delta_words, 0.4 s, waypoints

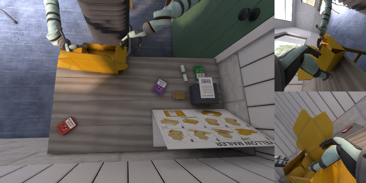R -228 665 341, 100 0 -5, -5 -14 -99, 69, tips 15 -1 104, 18 80 105, 3 82 105. L 11 627 359, -23 86 -46, 97 23 -5, 66, tips 13 -1 105, 17 -80 107, 3 -79 105. Base. Camera 1500, 7 98 20, 100 -7 0

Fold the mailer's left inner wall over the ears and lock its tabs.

R left 1 down 5 tipaway 0 open 4t487496498i500501500m498500500 L left 11 down 7 near 48 tipnear 4 cw 5 tipleft 1 close 2t500501500i500499498m500500500
